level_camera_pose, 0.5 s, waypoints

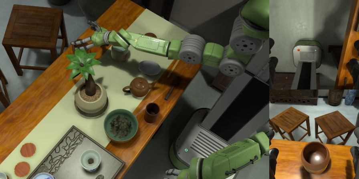R -149 1245 951, -78 49 40, 46 0 89, 126, tips 19 -74 147, 18 74 147, -18 74 147, -18 -74 147. L 255 1076 194, 0 100 0, -82 0 57, 126, tips 18 74 147, 18 -74 147, -18 -74 147, -18 74 147. Camera 1432, 7 88 47, 100 -8 0
R463811488422549540546500589126t500500500i500500500m500500500r500500500 L564769298500600500418500557126t500500500i500500500m500500500r500500500

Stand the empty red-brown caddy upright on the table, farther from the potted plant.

done
